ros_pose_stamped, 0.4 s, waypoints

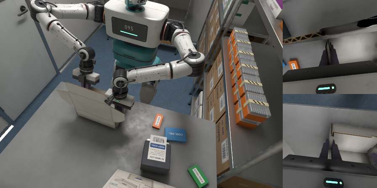R 473 -113 41, 37 2 -93, -3 100 1, 10. L 512 110 46, 14 0 -99, 2 -100 0, 5. Base. Camera 906 330 786, -62 -18 -77, -36 93 7
right_pose: {position: {x: 0.4730, y: -0.1126, z: 0.0407}, orientation: {x: -0.013, y: 0.982, z: 0.006, w: 0.191}}
right_gripper: {position: 0.0101}
left_pose: {position: {x: 0.5116, y: 0.1097, z: 0.0456}, orientation: {x: 0.997, y: 0.009, z: 0.071, w: 0.001}}
left_gripper: {position: 0.0052}
base: {forward: 0.0000, left: 0.0000, turn_left: 0.000}

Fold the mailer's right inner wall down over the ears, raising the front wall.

right_pose: {position: {x: 0.4725, y: -0.1126, z: 0.0449}, orientation: {x: -0.014, y: 0.981, z: 0.003, w: 0.191}}
right_gripper: {position: 0.0044}
left_pose: {position: {x: 0.5115, y: 0.1104, z: 0.0457}, orientation: {x: 0.998, y: 0.007, z: 0.070, w: -0.001}}
left_gripper: {position: 0.0005}
base: {forward: -0.0001, left: 0.0000, turn_left: 0.000}
